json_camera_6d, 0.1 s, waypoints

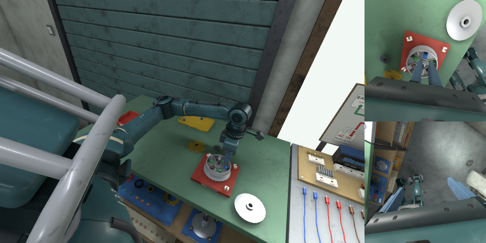R 193 335 82, -4 81 58, 17 58 -80, 110. L 180 144 688, -5 82 58, -43 51 -75, 16. Base. Camera 633, 4 -81 -58
{"right": {"position": [0.193, 0.335, 0.082], "rotation": [0.984, -0.066, 0.167, 0.174, 0.578, -0.797], "gripper": 0.110}, "left": {"position": [0.180, 0.144, 0.688], "rotation": [0.904, 0.280, -0.323, -0.425, 0.506, -0.750], "gripper": 0.016}, "base": [0.000, 0.000, 0.000]}

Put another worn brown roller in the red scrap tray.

{"right": {"position": [0.193, 0.334, 0.082], "rotation": [0.984, -0.066, 0.167, 0.174, 0.578, -0.797], "gripper": 0.110}, "left": {"position": [0.175, 0.136, 0.683], "rotation": [0.956, 0.208, -0.209, -0.290, 0.541, -0.790], "gripper": 0.016}, "base": [0.000, 0.000, 0.001]}
